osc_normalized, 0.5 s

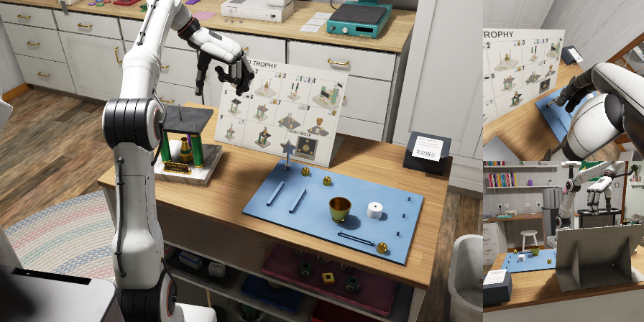R 665 -47 1069, 0 -1 -100, 21 -98 1, 95, tips 22 -12 176, 34 105 178, 9 105 178, -14 57 94, -31 55 85. Base. Camera -438 -347 1650, 78 19 -59, 20 -98 -5

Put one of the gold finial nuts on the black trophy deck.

[-0.034, -0.618, -0.059, 0.009, 0.008, 0.287, -0.11, 0.000, 0.089, 0.004, 0.000, -0.016, 0.000, 0.000, -0.018, 0.000, 0.001, 0.006, 0.000, 0.000, 0.000, 0.000, 0.000, 0.000, 0.000]
